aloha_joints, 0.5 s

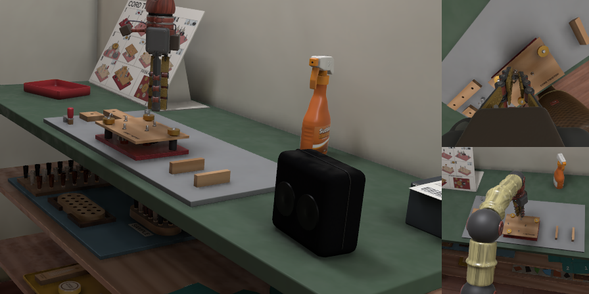R joints -7 15 26 82 -1 58 37, 635 78 117, 0 -1 -100, -49 -87 1, 14. Torso joints 294. Base. Camera 68 -1362 435, 44 86 -26, 89 -44 7
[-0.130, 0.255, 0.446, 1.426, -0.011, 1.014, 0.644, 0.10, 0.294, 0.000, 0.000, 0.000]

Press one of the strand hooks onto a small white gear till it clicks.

[-0.129, 0.256, 0.458, 1.438, -0.001, 0.995, 0.613, 0.00, 0.294, 0.000, 0.000, 0.000]
